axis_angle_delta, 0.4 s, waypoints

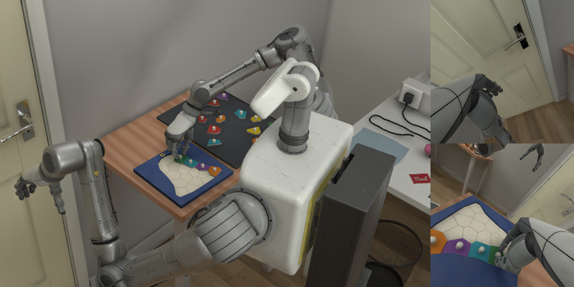R 566 -314 34, 0 0 -100, 29 96 0, 4, tips 16 36 134, 17 65 136, 6 47 77, -11 44 68. L 635 225 224, 0 0 -100, -100 0 0, 104, tips 9 10 133, 25 -112 135, 6 -113 135, -11 -113 131. Base. Camera -297 971 1341, 38 -68 -63, -86 -51 3

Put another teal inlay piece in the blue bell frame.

right position: -1.3 -3.9 2.8; rotation: 0.01 0.01 -1.00 10.2; gripper: 0.8; thumb: -0.1 -0.3 0.0; index: -0.1 0.3 0.0; middle: 0.0 0.0 0.3; ring: 0.0 0.0 0.3
left position: 0.0 0.0 0.0; rotation: -0.70 -0.72 0.00 0.1
base: 0.0 0.0 0.0
